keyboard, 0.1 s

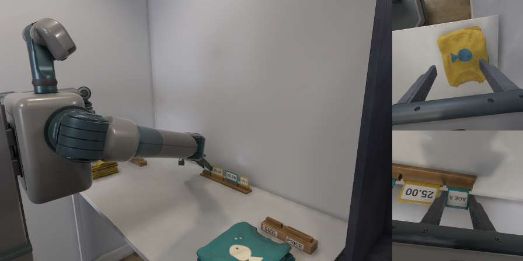R 53 527 1364, 53 70 48, -67 0 75, 49. L -618 352 1394, 0 100 -1, -67 0 74, 100. Base. Camera 582, 0 22 98, 100 2 0

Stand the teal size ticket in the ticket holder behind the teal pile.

R> r3 x3
